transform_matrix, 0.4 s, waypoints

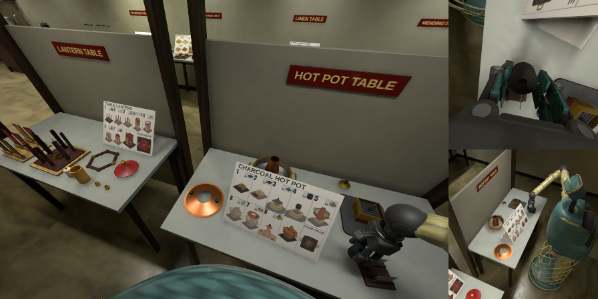R 483 -383 123, -1 0 -100, 100 -4 -1, 49. Base. Camera 130 23 812, 71 22 -67, 29 -96 0
matrix: 0.036 0.999 -0.007 0.483 0.999 -0.036 0.005 -0.383 0.004 -0.008 -1.000 0.123; gripper: 0.049
base: 0.000 0.000 0.000

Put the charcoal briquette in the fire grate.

matrix: 0.035 0.999 -0.005 0.600 0.999 -0.035 0.000 -0.444 0.000 -0.005 -1.000 0.186; gripper: 0.044
